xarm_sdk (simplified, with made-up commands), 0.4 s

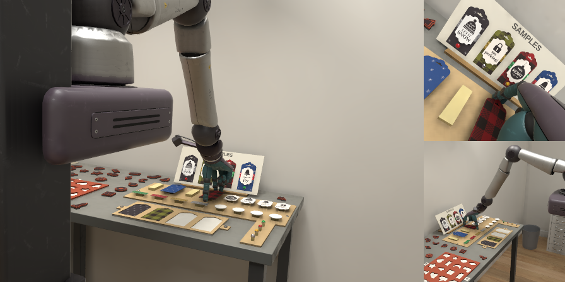R 691 38 15, 3 0 -100, 100 1 3, 94, tips 15 -9 124, 24 101 126, 6 101 125, -10 40 66, -21 39 59. Base. Camera -393 -373 348, 92 36 -15, 37 -93 6
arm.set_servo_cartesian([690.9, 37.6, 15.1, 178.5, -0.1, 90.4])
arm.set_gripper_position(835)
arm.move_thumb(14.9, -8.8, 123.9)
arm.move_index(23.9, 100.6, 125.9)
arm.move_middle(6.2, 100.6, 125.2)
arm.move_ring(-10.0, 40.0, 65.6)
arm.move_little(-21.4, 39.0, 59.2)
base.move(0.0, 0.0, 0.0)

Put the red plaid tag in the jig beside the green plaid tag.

arm.set_servo_cartesian([669.2, 37.6, 28.8, 178.6, -0.1, 90.4])
arm.set_gripper_position(702)
arm.move_thumb(14.1, -4.2, 125.0)
arm.move_index(23.9, 103.5, 124.9)
arm.move_middle(6.2, 100.2, 124.9)
arm.move_ring(-10.2, 40.2, 64.9)
arm.move_little(-21.4, 39.0, 58.2)
base.move(0.0, 0.1, 0.0)
